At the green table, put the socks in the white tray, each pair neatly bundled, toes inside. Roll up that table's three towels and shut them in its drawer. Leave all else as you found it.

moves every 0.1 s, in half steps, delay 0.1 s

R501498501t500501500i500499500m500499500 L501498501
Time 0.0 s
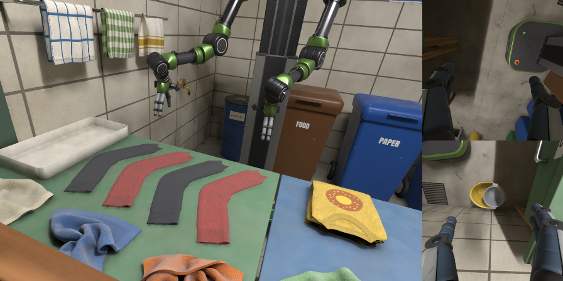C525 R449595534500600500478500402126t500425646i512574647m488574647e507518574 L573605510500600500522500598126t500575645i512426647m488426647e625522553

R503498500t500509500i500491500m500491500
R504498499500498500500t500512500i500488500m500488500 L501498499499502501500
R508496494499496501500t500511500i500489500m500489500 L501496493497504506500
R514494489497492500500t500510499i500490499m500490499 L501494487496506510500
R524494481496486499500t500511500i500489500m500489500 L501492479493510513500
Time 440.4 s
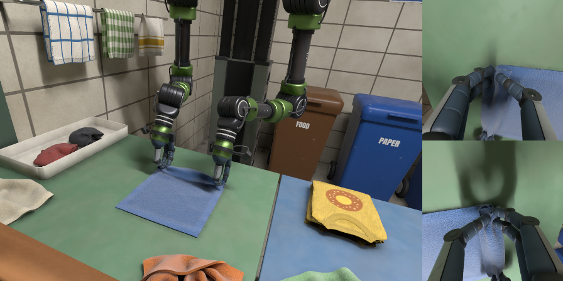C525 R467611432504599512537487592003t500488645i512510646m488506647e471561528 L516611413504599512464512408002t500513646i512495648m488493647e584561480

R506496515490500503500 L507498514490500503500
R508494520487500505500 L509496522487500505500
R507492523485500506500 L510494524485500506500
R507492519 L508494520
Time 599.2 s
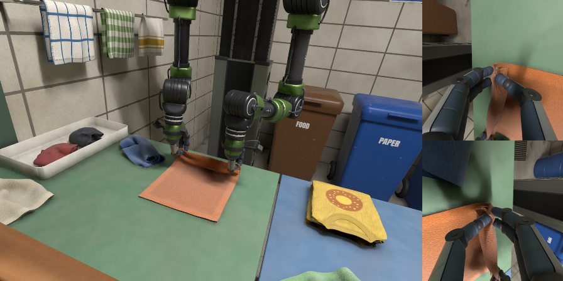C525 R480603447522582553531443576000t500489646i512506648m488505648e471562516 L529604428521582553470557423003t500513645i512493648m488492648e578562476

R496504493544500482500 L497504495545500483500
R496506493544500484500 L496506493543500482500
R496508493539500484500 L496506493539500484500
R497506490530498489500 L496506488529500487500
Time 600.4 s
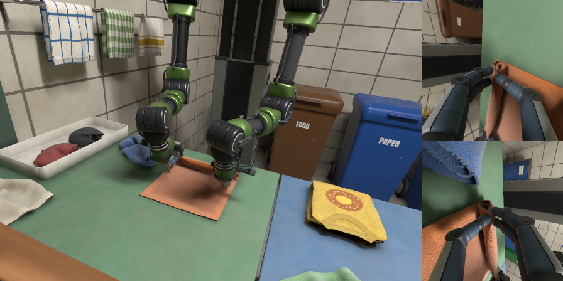C525 R477606438530557576521418553000t500489646i512506648m488506648e469560491 L525606418530557576479582447002t500512645i512493648m488492648e563561456

R493510481472500512500 L493512481472500512500
R496512488470500511500 L494510489470500511500
R500508496472500510500 L497508495473500509500
R500506500478500509500 L498506501480500508500
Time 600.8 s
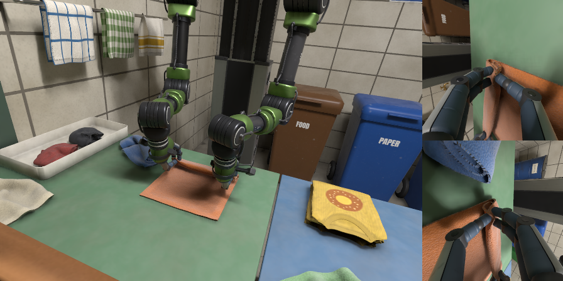C525 R476608435527570567526428565000t500489646i512506648m488506648e470561495 L524608416526570567474572435003t500513645i512493648m488493648e565561460

R500504500483500506500 L498504501485500506500
L499502503488500504500
R500500500495500503500
R501500502 L501500502496500502500
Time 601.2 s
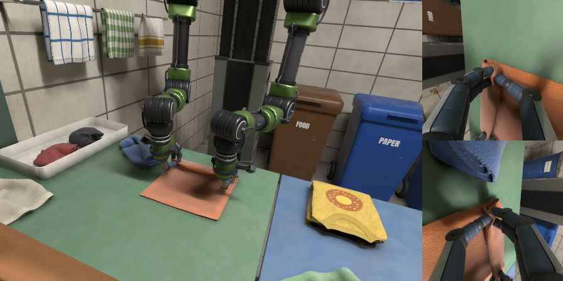C525 R475609434525575561528434570000t500489646i512506648m488505648e470562499 L524609416524575561473566430003t500513646i512494648m488493648e567562462

R502500504498500501500
hold
hold
R501498502
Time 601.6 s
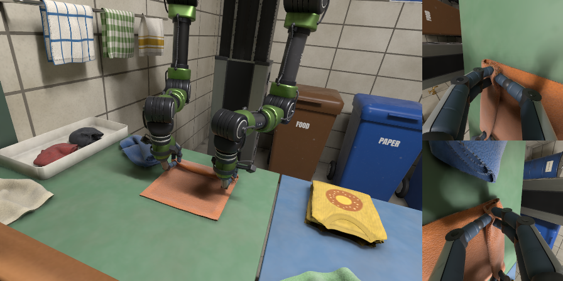C525 R476609435524576561528434570000t500489646i512506647m488505648e470562499 L524609416524576561472565430003t500513646i512494648m488493648e567562463

hold
R502498504 L502498504
R504498507 L502498508
R504500512498500501500 L504498512498500501500
R506500515 L506498515
R506500517 L506498517
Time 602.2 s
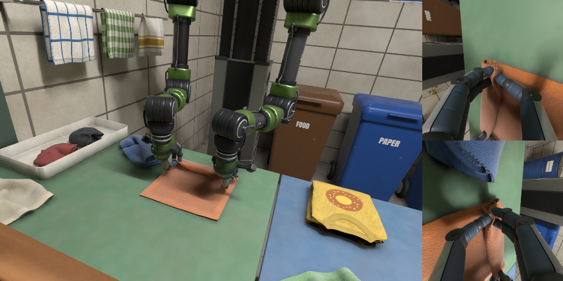C525 R476609436524576560528435571000t500489646i512506647m488505648e470562501 L524609417524576561472565429003t500513646i512494648m488493648e568562464

R506498515498500501500 L506500515498500501500
R504498512 L504500512
L504500507498500501500
hold
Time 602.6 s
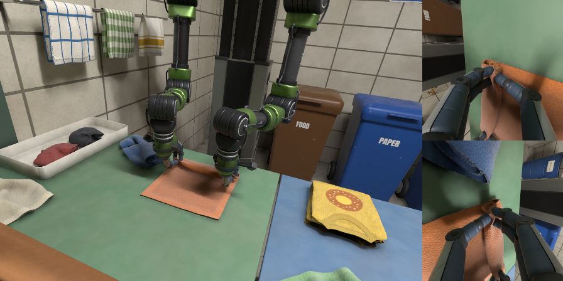C525 R477608438524576560528436571000t500489646i512506647m488505648e471562503 L525609419524576560472564429003t500513646i512494648m488493648e570562466

hold
R501500502
hold
R501500502498500501500i500491495 L501500502498500501500t500487495i500511495m500511495
R500500500490500503500t500507496i500496497m500494496 L500500500490500503500t500492496i500506496m500506496
R499502498481500507500t500499499i500504499m500504498 L498502496483500506500t500499499i500497498m500497498
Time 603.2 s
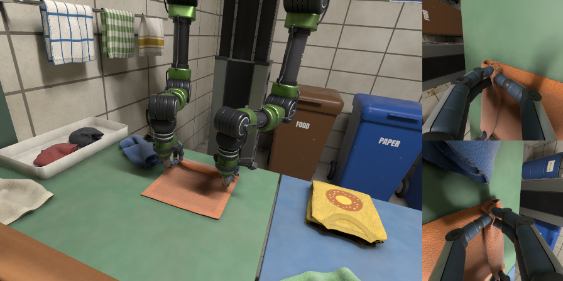C525 R477609438524577560528436571000t500489646i512506647m488505648e471562503 L525609419523577559472564428003t500513646i512494648m488493648e570562467

R499504494470500511500t500494500i500509500m500510499 L497504495472500510500t500504500i500491499m500492499
R498502492463500515500t500494500i500509500m500510499 L496502493463500515500i500491499m500492499
R496498488457500518500t500494500i500508500m500509499 L495498491457500518500t500504500i500492499m500493499
R494490489456500518500t500498500i500503500m500504500 L494492489456500518500i500496500m500496500
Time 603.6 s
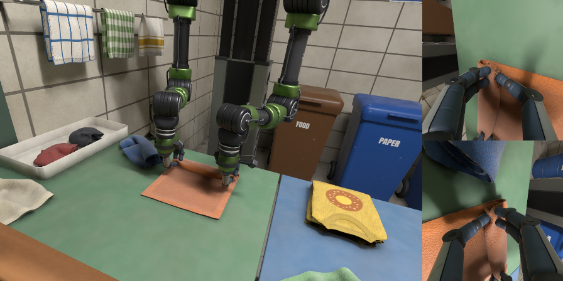C525 R476609436519587546532450580013t500484645i512514647m488514647e471562512 L524610417519587547468550420014t500516646i512486646m488486647e575562473

R495480491456500518500m500501500 L495480491454500519500t500501500i500499500m500499500
R498472496455500517500t500501500 L498470496455500517500
R501466506455500517500 L503466505455500517500t500497499i500502500m500502500
R506466515459500517500 L507466514459500517500t500492497i500505498m500505498
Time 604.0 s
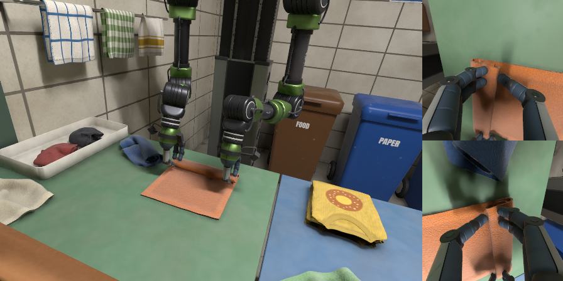C525 R475607434509597523536475590017t500483645i512516647m488517646e470562524 L523607415509597523464525410017t500518645i512483646m488483646e584561482

R510476524464500514500 L510476524466500513500t500489496i500507498m500508498
R513486529472500512500 L511484530472500512500t500502501i500499501m500499501
R514492536480500508500 L514492536478500509500
R515496537483500506500 L516496539483500506500
